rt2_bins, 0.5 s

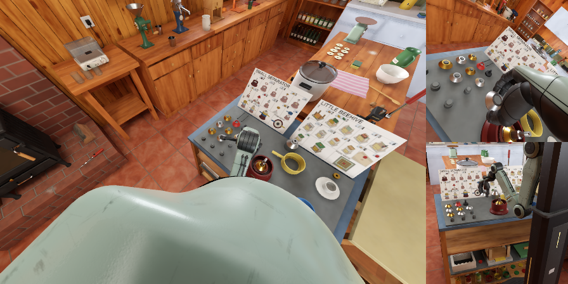R 503 89 196, 1 1 -100, 100 6 1, 51, tips 19 21 149, 31 91 150, 8 91 150, -13 51 67. Base. Camera 89 34 852, 45 26 -85, 50 -87 0

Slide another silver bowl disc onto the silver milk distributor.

0 122 44 131 128 128 99 175 128 128 128 128 128 128 128 128 128 128 128 128 128 128 128
